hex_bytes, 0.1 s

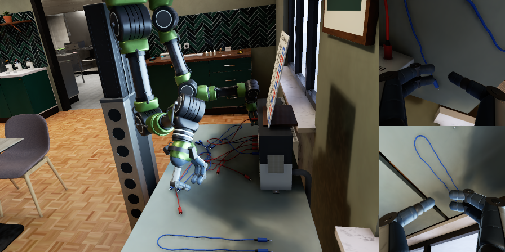R -44 468 701, 13 99 -9, 64 -2 77, 24, tips 0 -21 129, 12 20 130, -12 20 131. L 302 620 1503, 6 99 -10, -4 10 99, 23, tips 0 20 128, 12 -20 130, -12 -20 130. Base. Camera 679, -4 36 93, 99 11 0

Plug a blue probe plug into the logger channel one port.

800800800800800800CDF80080080080080080080080080077F7B58328128396FECF280082A8198007DC8198007E0816800800800
